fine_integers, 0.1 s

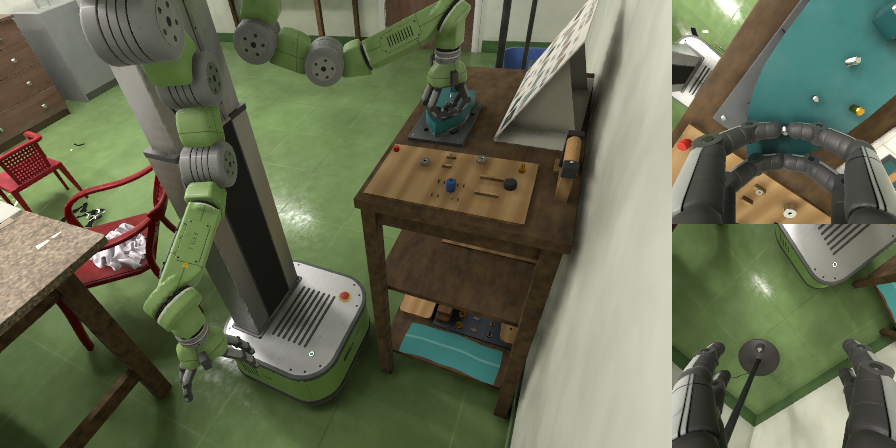R 175 -429 690, 0 0 -100, 60 80 0, 126, tips 18 -74 147, 18 74 147, -18 74 147, -18 -74 147. L 428 348 915, 0 0 -100, 76 65 0, 5, tips 19 10 131, 18 -11 130, -18 -6 129, -18 6 129. Base. Camera 692 -651 1483, -42 61 -67, 88 45 -14
17548,-42939,68986,-10001,-29770,-6,12610,1842,-7386,14666,1842,7369,14672,-1842,7368,14672,-1842,-7369,14671,42831,34753,91506,13104,28524,52,493,1861,1042,13055,1842,-1050,13038,-1842,-621,12928,-1842,636,12903,0,0,0

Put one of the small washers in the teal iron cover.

17554,-42959,68973,-9998,-29762,-18,12610,1842,-7381,14668,1842,7362,14674,-1842,7362,14674,-1842,-7362,14674,42803,34714,91097,13098,28517,66,0,1858,768,12914,1842,-459,12728,-1842,-321,12798,-1842,310,12713,2,-6,-1
